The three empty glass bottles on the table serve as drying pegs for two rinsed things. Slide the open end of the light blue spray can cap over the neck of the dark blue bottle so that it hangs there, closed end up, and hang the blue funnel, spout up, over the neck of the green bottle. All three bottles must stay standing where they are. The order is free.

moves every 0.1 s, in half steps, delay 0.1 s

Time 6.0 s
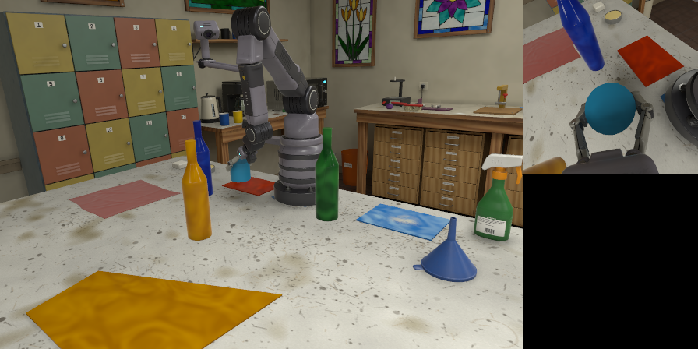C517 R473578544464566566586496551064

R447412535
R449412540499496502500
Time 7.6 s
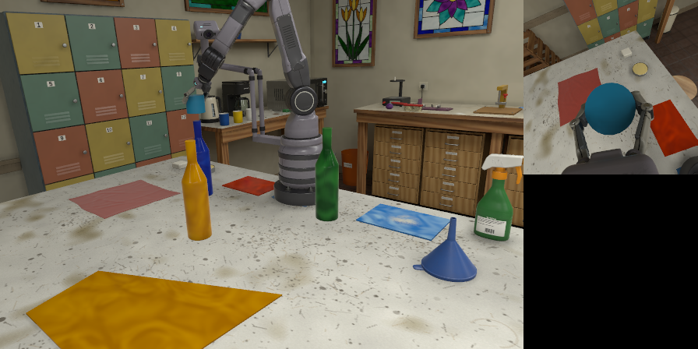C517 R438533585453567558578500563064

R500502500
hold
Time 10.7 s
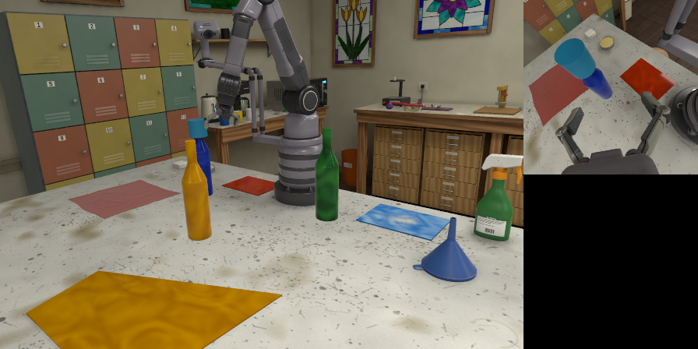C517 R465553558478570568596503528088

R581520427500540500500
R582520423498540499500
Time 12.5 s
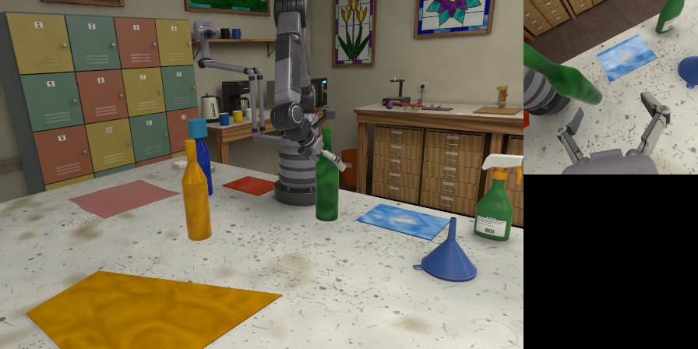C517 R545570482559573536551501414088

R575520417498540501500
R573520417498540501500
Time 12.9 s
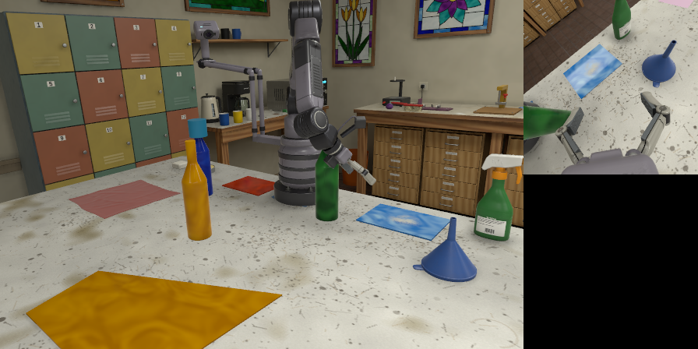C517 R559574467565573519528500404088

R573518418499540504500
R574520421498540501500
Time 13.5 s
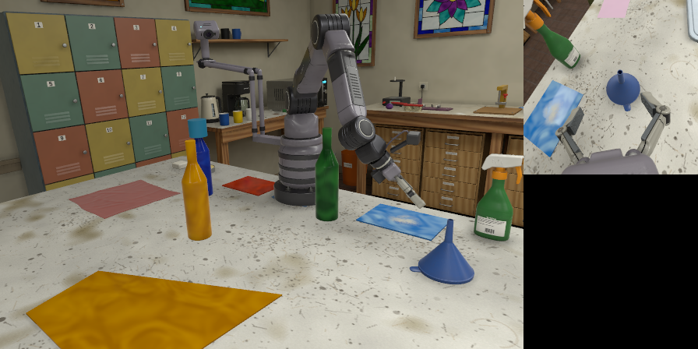C517 R583579444566574492487500401088

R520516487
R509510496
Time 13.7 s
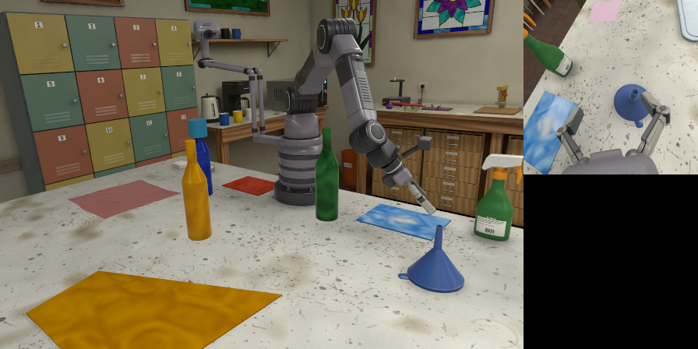C517 R587581441566574487481500402088

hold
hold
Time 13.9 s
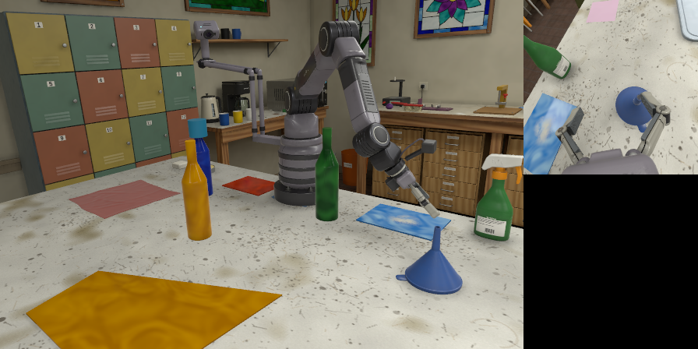C517 R589583440566574487480500402088

hold
R494500490500506500480
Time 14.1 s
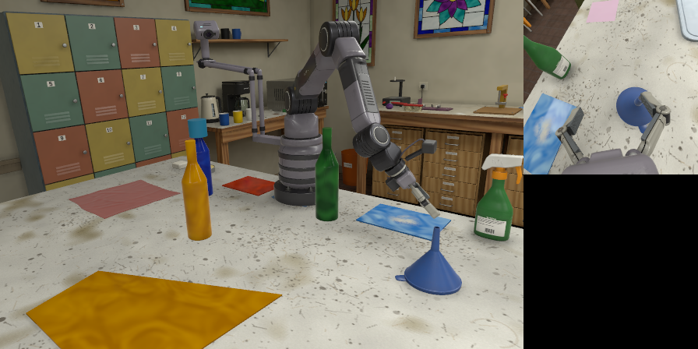C517 R589583440566574487480500402088

R489500480500514500500
R485502473498522499500
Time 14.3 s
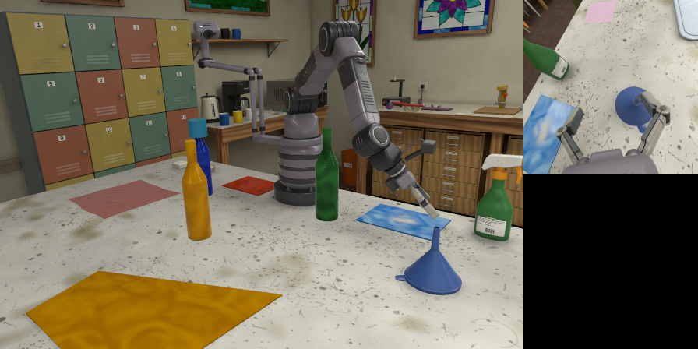C517 R588583439565574485477500403086

R484502469498526499500
R484506467500526500500
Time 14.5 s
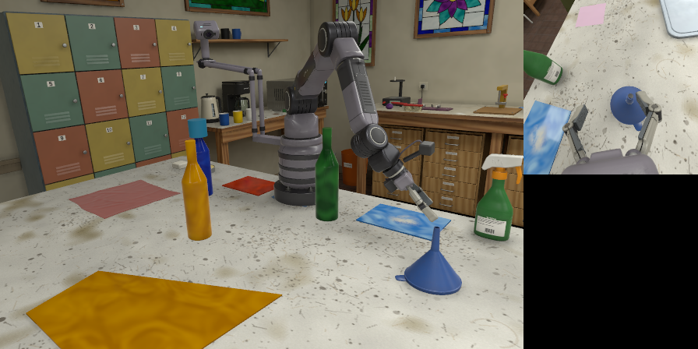C517 R586583436564574479469500405073

R487512465501526498500
R496530470500520500500
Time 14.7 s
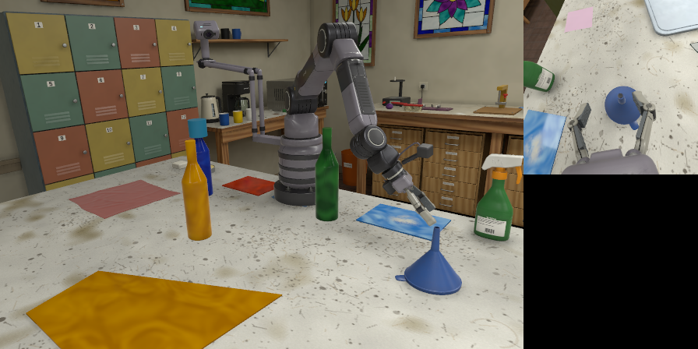C517 R585584432562574473460500408068

R506546477500512500500
R513550485
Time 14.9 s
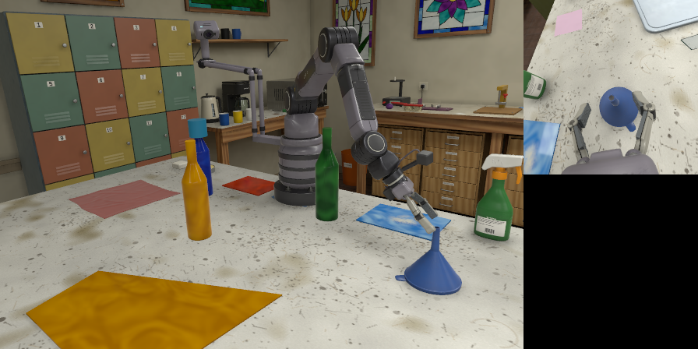C517 R584587429560574469454500411068

R513542491
R510530494
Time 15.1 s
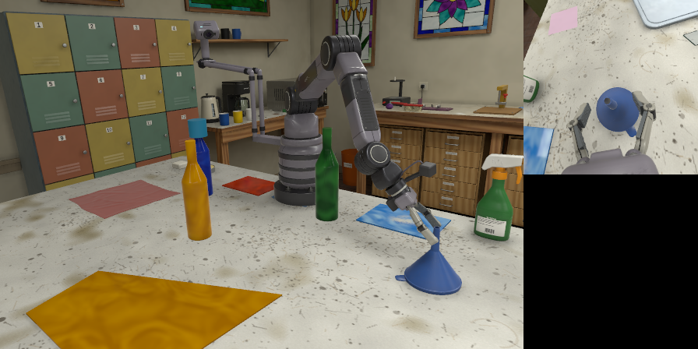C517 R586593427560574468453500412068

R505518497
hold
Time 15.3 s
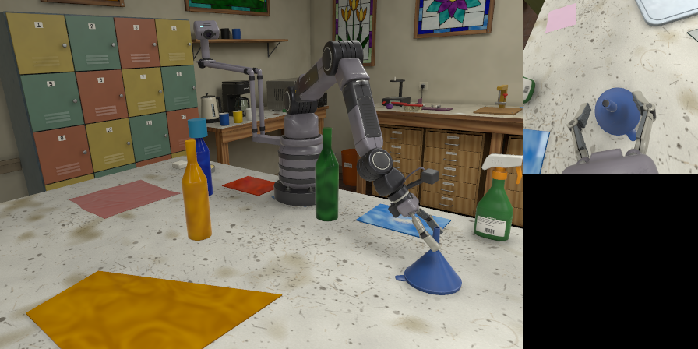C517 R587596427560574468453500412068

hold
R500500500
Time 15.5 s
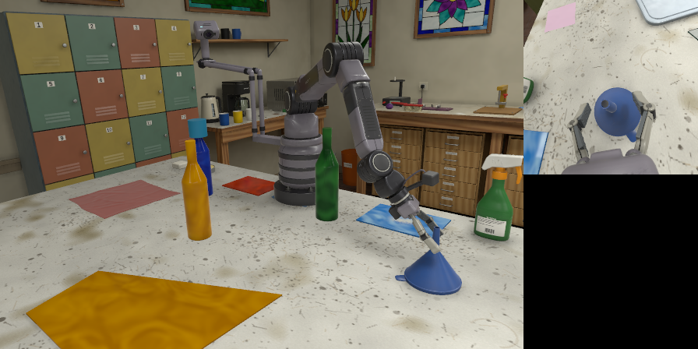C517 R587596427560574468453500412068

hold
R500500500500500500460
R500500500500500500460
R500500500500500500460
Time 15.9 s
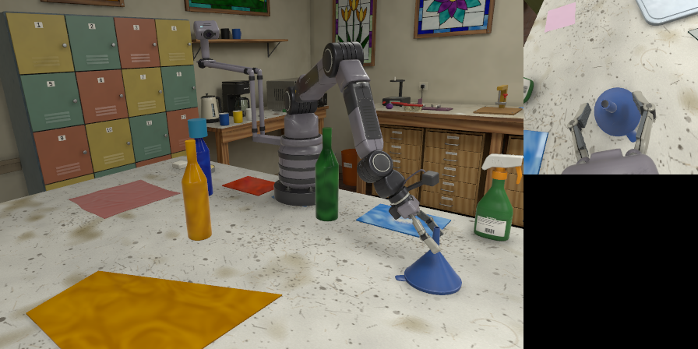C517 R587596427560574468453500412067

R500500500500500500460
R500500500500500500460
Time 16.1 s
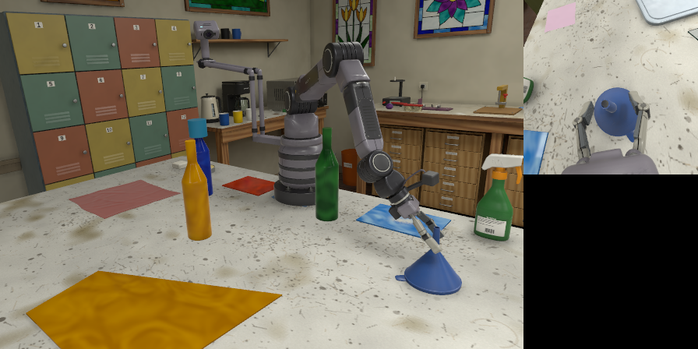C517 R587596427560574468453500412054

R500500500500500500466
hold
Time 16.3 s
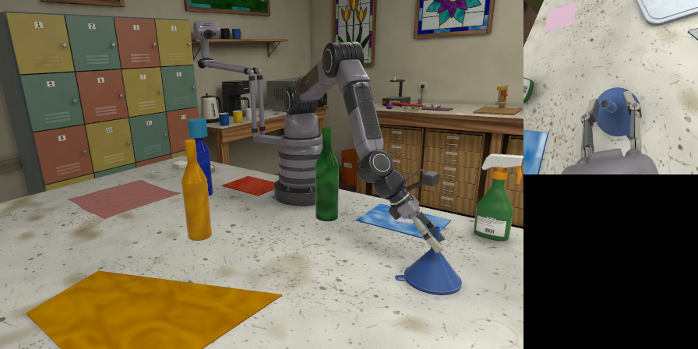C517 R587596427560574468453500412036

hold
hold
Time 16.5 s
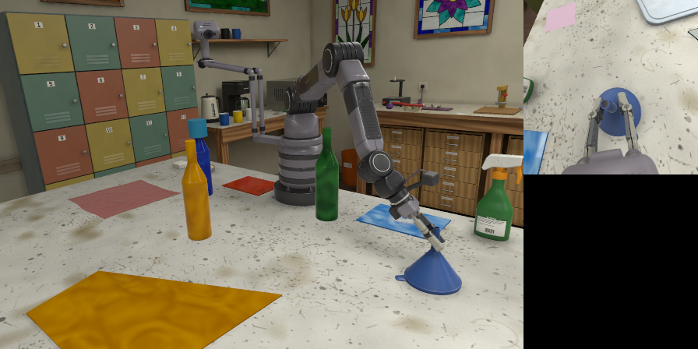C517 R587596427560574468453500412018

hold
R500496500
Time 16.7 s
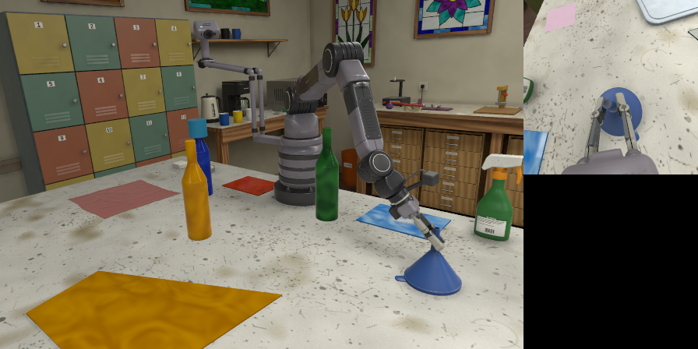C517 R587596427560574468453500412016

R500484500500500500494
R498468501
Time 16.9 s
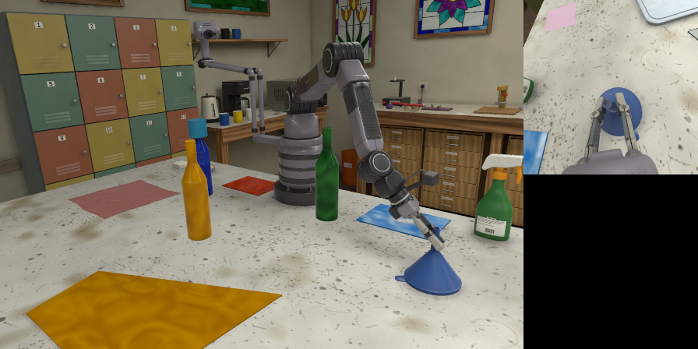C517 R587596427560574468453500412016

R493448510500496500500
R488430522500492500500
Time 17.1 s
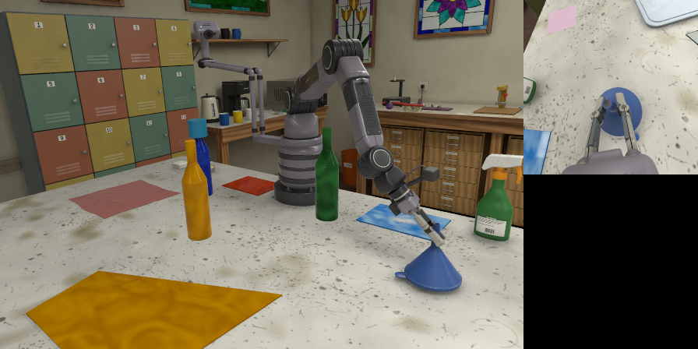C517 R587593427560574468453500412016

R477420537500488500500
R471418552500484500500
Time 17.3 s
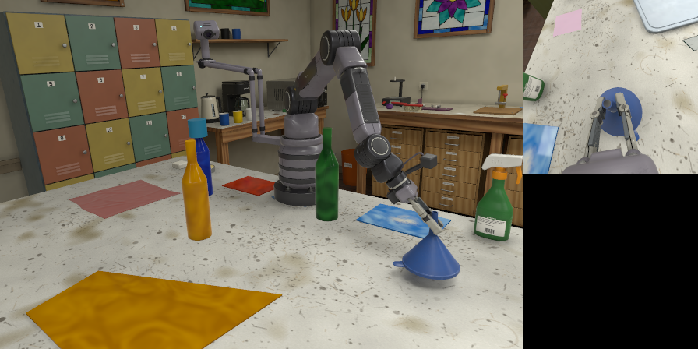C517 R585585429560574470456500410016

R466420563500482500500
R465424567502480499500
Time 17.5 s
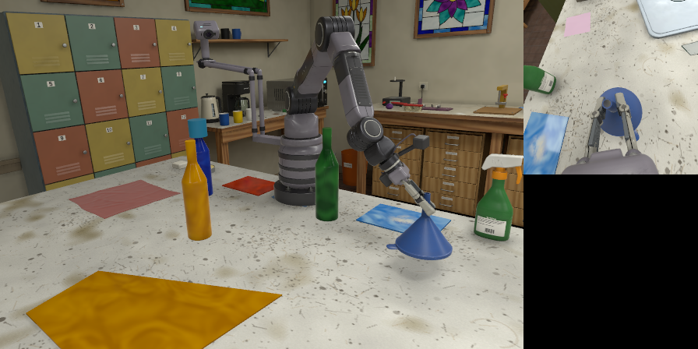C517 R581575436562574474462499407016

R465426567502480499500
R465426567502480501500
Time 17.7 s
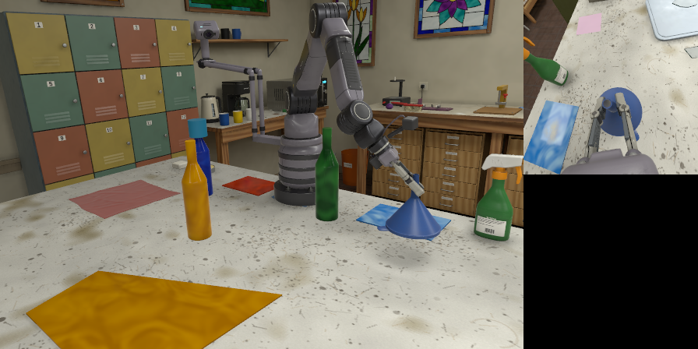C517 R578568442564574478467500406016

R465426567500480500500
R465424567500482500500
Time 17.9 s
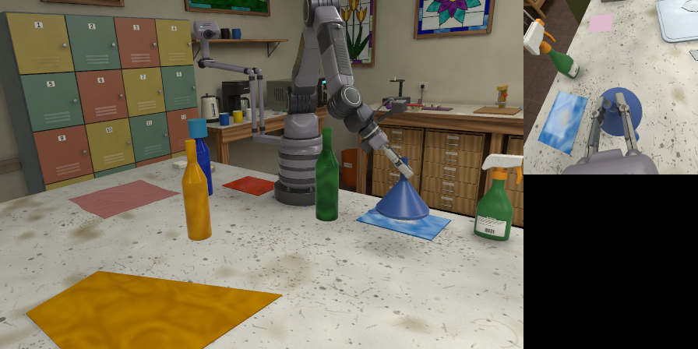C517 R574559451565574484476500403016

R464424569502482501500
R464426569502480501500
